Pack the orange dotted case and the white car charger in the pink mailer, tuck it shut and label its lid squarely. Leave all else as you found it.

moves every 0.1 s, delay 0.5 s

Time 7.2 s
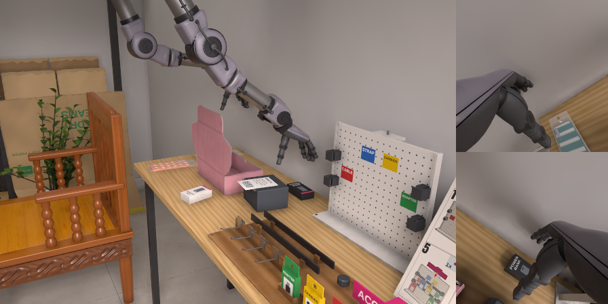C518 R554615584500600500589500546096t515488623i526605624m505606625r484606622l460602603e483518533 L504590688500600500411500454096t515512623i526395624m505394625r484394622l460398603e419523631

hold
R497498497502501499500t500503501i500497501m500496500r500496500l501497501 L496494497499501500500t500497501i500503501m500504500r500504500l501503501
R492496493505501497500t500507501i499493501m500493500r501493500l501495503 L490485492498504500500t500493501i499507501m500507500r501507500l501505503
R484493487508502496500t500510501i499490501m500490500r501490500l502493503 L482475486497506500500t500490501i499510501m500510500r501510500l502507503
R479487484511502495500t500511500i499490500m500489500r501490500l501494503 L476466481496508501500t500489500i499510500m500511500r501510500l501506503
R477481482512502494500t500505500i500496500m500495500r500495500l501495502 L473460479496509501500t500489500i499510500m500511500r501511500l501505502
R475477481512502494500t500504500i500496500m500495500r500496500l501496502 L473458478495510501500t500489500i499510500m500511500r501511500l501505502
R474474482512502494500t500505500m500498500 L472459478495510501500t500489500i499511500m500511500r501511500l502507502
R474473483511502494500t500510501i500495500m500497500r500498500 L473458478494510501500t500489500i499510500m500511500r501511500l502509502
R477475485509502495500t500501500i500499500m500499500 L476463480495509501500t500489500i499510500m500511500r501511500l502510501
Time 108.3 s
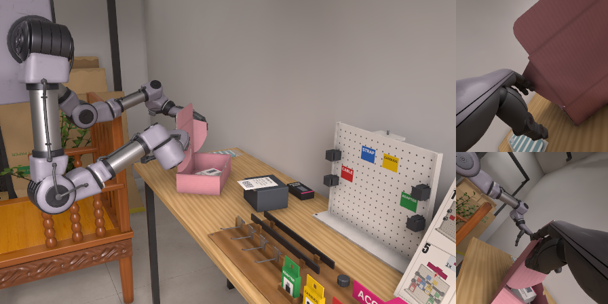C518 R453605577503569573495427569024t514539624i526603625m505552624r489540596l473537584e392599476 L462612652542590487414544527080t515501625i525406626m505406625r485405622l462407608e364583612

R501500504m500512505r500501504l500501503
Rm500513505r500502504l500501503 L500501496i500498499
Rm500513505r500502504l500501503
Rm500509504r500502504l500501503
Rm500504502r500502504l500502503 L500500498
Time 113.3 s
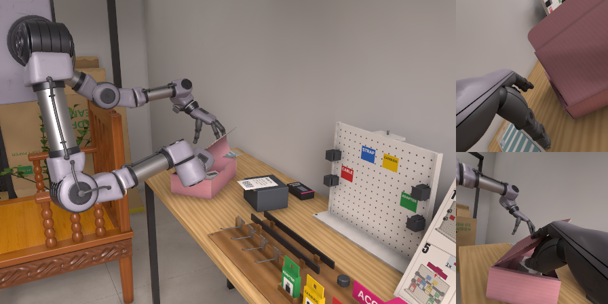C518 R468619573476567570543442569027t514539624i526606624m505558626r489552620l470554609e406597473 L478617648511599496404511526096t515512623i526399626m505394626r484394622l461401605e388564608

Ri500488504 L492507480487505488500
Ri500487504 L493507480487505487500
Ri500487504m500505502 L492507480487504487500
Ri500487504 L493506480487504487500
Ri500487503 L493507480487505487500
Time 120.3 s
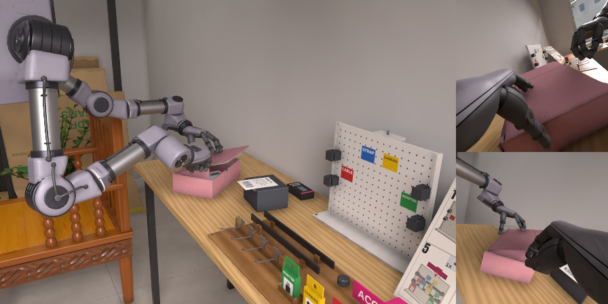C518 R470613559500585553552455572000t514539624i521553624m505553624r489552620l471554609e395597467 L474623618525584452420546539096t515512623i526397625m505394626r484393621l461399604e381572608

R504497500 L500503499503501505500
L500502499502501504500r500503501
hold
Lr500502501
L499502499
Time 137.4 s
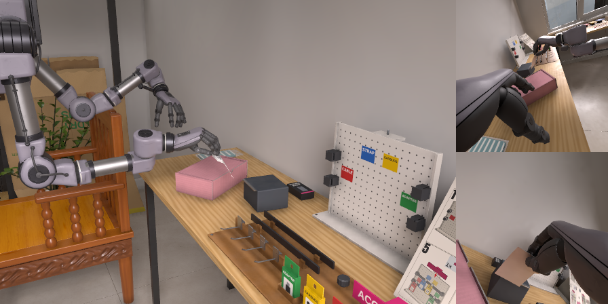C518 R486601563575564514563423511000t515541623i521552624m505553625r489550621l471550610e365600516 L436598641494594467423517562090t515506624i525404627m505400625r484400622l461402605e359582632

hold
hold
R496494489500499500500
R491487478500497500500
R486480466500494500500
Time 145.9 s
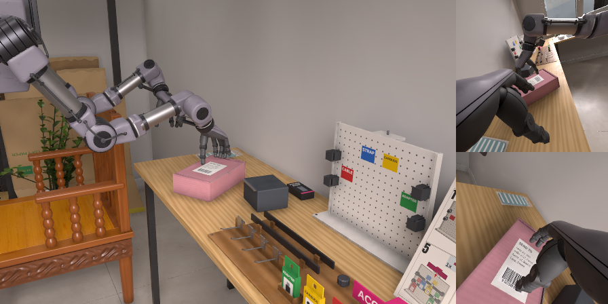C518 R482619598499600498551503586082t515498625i525595626m505595625r485595622l463591608e399584550 L436598641494594467423517562090t515506624i525404627m505400625r484400622l461402605e358582633

hold
Rm500502501
Ri500502500
Ri500502499
R499503499
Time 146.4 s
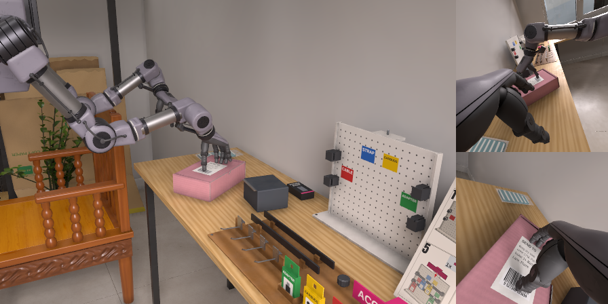C518 R483625599500600500551500586081t515498625i525594626m505594625r485595622l463591608e398584549 L436598641494594467423517562090t515506624i525404627m505400625r484400622l461402605e358582633

R499495499m500503501
R499484499
R500472500i500499501m500501500
R500467501
R500469500i500499500m500499499
R500475500
R500485500
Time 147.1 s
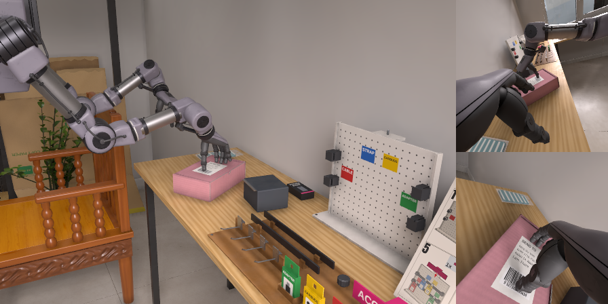C518 R483624598499600499551501586083t515498625i525596625m505596626r485595622l463591608e398584549 L436598641494594467423517562090t515506624i525404627m505400625r484400622l461402605e358582633

hold
hold
hold
hold
hold
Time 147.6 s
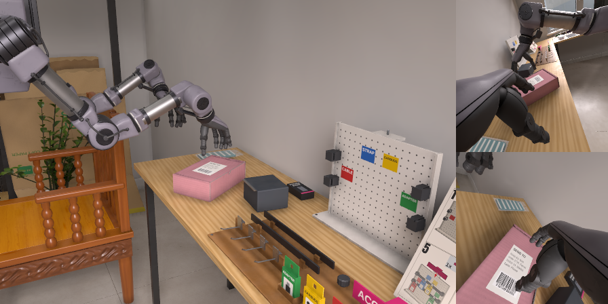C518 R483609598499600499551502586082t515498625i525595625m505596625r485595622l463591608e400582551 L436598641494594467423517562090t515506624i525404627m505400625r484400622l461402605e358582633

hold
hold
hold
hold
hold
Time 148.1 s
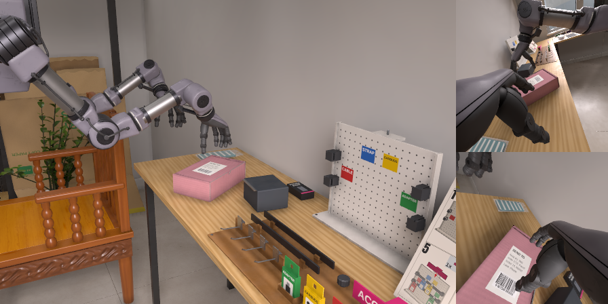C518 R483609599499600499551502586082t515498625i525595625m505596625r485595622l463591608e401582552 L436598641494594467423517562090t515506624i525404627m505400625r484400622l461402605e358582633

hold
hold
hold
hold
hold
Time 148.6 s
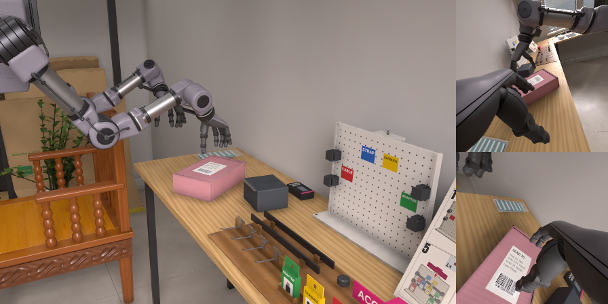C518 R483609599499600499551502586082t515498625i525595625m505596625r485595622l463591608e401582552 L436598641494594467423517562090t515506624i525404627m505400625r484400622l461402605e358582633

done
